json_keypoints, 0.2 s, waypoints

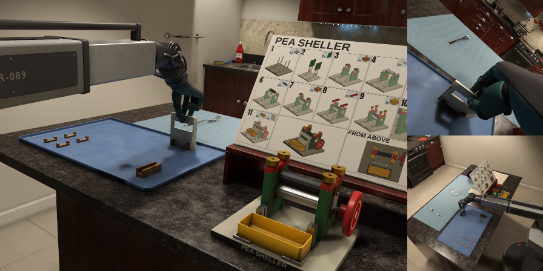R 808 296 100, 4 2 -100, 98 22 4, 0, tips 15 42 121, 23 56 121, 6 56 122, -8 29 72, -16 30 62. Base. Camera 88 -541 381, 67 69 -29, 73 -68 7
{"arm": {"points": [803.3, 293.6, 219.5, 798.1, 294.0, 99.2, 817.7, 298.3, 100.0], "thumb": [14.9, 41.8, 120.9], "index": [23.1, 55.6, 121.2], "middle": [5.6, 55.5, 122.1], "ring": [-8.2, 29.4, 71.7], "little": [-16.4, 29.9, 62.2]}, "base": [0.0, 0.0, 0.000]}

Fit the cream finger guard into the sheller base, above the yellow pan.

{"arm": {"points": [803.0, 293.3, 219.5, 797.9, 293.7, 99.2, 817.4, 298.0, 100.0], "thumb": [18.0, 62.0, 110.8], "index": [21.4, 45.6, 117.5], "middle": [5.1, 45.0, 116.8], "ring": [-8.2, 28.4, 67.6], "little": [-14.9, 29.5, 64.1]}}
